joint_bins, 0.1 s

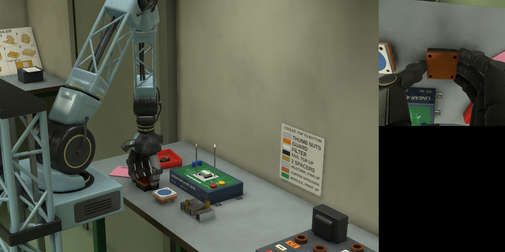R joints -11 33 21 129 -30 22 -31, 490 242 35, 0 0 -100, 4 100 0, 54, tips 0 -40 175, 30 38 178, 0 38 178, -30 38 178. Torso joints 546. Camera -611 -1433 896, 58 75 -32, 79 -61 0

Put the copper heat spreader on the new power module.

130 126 130 128 129 130 127 65 128 128 128 128 128 128 128 128 128 128 128 128 128
